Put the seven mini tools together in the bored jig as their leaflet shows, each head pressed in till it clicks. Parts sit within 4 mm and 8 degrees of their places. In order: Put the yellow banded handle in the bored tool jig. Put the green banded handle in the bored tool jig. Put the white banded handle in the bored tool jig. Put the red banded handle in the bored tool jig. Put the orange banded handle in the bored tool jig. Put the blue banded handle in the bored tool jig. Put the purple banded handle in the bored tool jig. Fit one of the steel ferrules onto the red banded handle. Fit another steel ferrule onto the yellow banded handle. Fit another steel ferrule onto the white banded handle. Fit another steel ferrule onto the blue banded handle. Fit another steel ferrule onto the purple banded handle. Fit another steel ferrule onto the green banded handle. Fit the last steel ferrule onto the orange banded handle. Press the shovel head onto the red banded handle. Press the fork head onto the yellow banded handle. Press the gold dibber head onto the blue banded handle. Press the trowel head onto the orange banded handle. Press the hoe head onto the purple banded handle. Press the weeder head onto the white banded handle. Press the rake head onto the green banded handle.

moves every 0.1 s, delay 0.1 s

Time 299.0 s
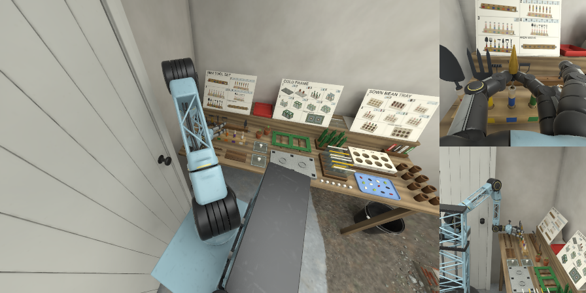C549 R486682464532507595595502468002t500487676i530599674m500512678r470600674e464562389 E437549

R500503500m500492497
R500504500t500506497i500499501m500490496r500498501
R500504500t500507497i500497501m500489496r500496502
R500505500t500508497m500487495r500496502
Rt500509496i500497501m500486494r500497501
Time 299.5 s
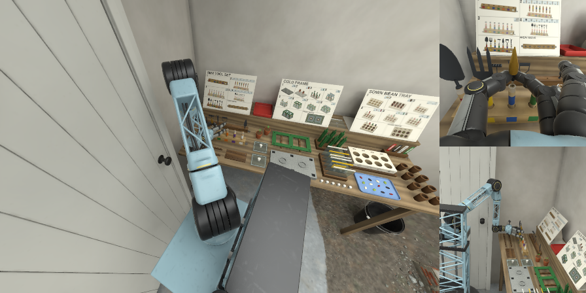C549 R486683464532507595595502468001t500487675i530597675m500512678r470598675e463563390 E437549

Rt500510496m500484493r500498501
Ri500499501
Rr500499500
R500504501
R500502501
R500500500
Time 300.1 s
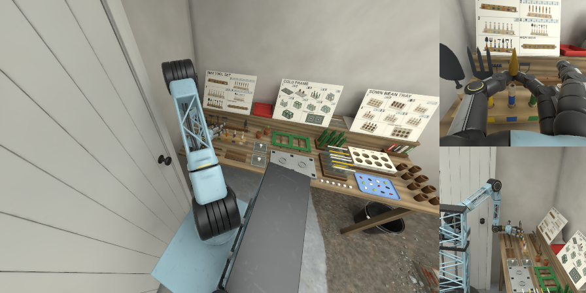C549 R486683464532506595595502468001t500487675i530595676m500511678r470594676e463563390 E437549

R500497500
R500494500498500501500
R500492500495500502500
R500491500491500503500t500506497i500499500m500489495
R500493500488500503500t500505498m500491496r500499501
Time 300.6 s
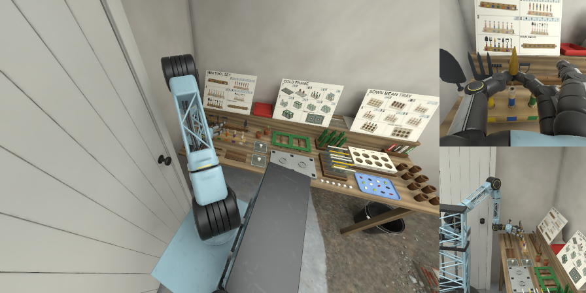C549 R486680464532512594595502468001t500487675i530595676m500511678r470595676e465559387 E437549

R499494500486500504500t500504498i500501499m500492497r500501500
R499497500486500504500t500506498m500491497
R500498500487500503500t500507497i500501500m500489495
R501500500491499502500t500508497m500487495
R500500500t500509496m500486494r500499500
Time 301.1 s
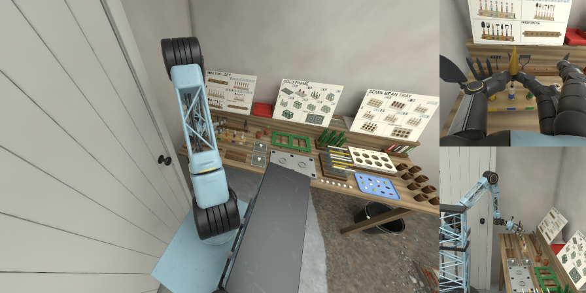C549 R486679464531535589594500467001t500487675i530596676m500511678r470595676e472544377 E437549

R500501500t500508497i500499500m500488495
Rt500505498m500493497
Rt500504498i500501499r500502499
Ri500503499r500504499
Ri500504498r500504498
Rm500493497r500503499
hold
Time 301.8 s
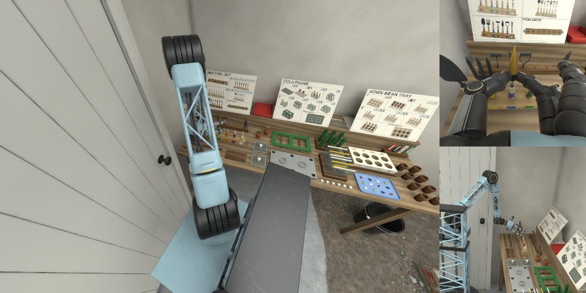C549 R486680464530537588595500468002t500486675i530598675m500512678r470598675e473542375 E437549

R500500500503501499500
R500501500506501499500
R499502500507500498500t500505498i500501500m500492497
R500502499507500498500m500493497
R500502499
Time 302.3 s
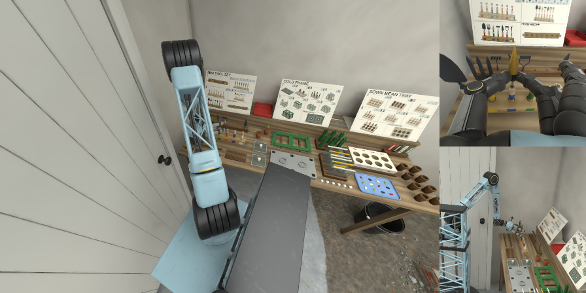C549 R486680464531529591595501467002t500487675i530599674m500512678r470599674e471546378 E437549

Rr500501499
R500501500
hold
R500500500
hold
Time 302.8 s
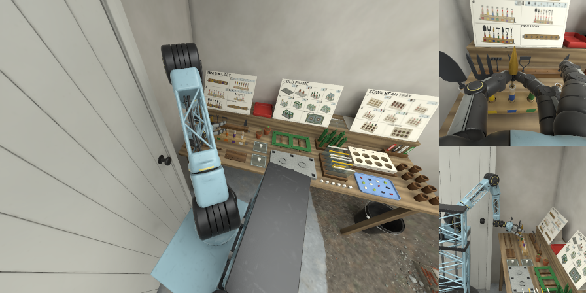C549 R486680464531527591594501467002t500487675i530600674m500512678r470600673e469549380 E437549

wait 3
R501501500
R501502500
R501503500
R500503500
R500503500
R500503500
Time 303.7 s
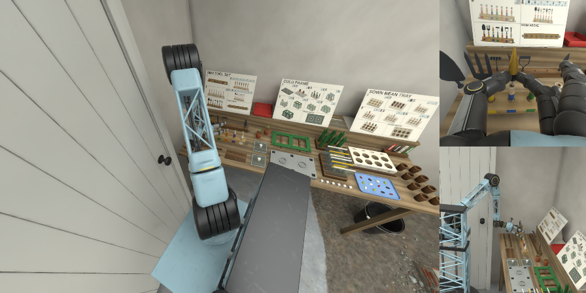C549 R486682464531527591594501467002t500487675i530600674m500512678r470600673e469550381 E437549

R500503500
R500503500
hold
R500501499
hold
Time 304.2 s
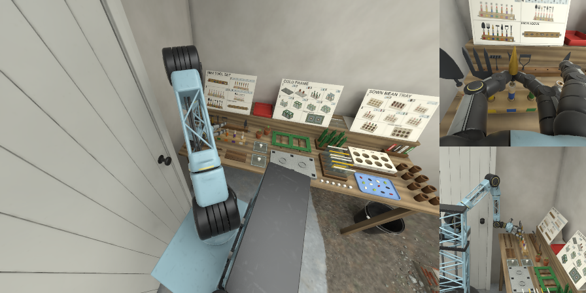C549 R486683464531527591594501467002t500487675i530600674m500512678r470600673e469551382 E437549

hold
hold
R500501500
R500503500
R500505500
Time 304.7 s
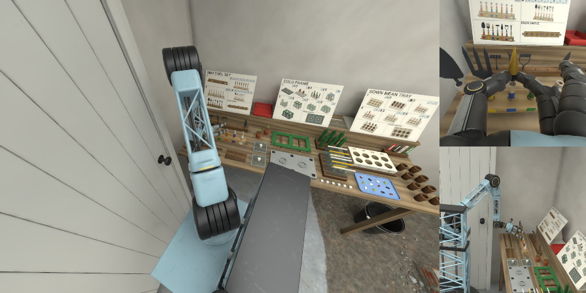C549 R486684464531527591594501467002t500487675i530600674m500512678r470600673e469551382 E437549

R500505500m500492497
Rt500506498i500498501m500490496r500498501
Rt500507497i500497501m500489495r500496502
Rt500508497i500496502m500487494r500496502
Rt500509497m500486494r500496502
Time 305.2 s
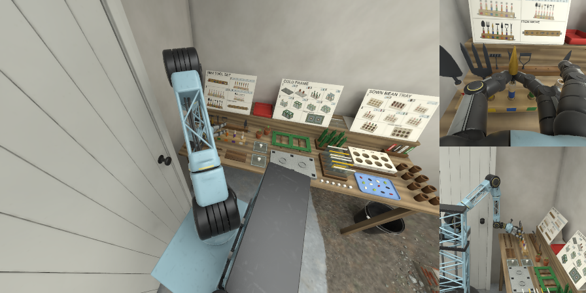C549 R486685464531527591594501467001t500487675i530597675m500511678r470598675e469552383 E437549

Rt500510496i500498501m500484493
R500502500
R500504500
R500505500
R500506500
R500507500
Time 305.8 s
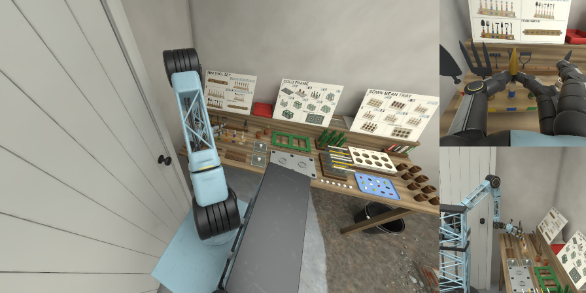C549 R486686464531526591594501467001t500487675i530595676m500511677r470595676e469553384 E437549

R500508500
R500508499
R500509499
hold
hold
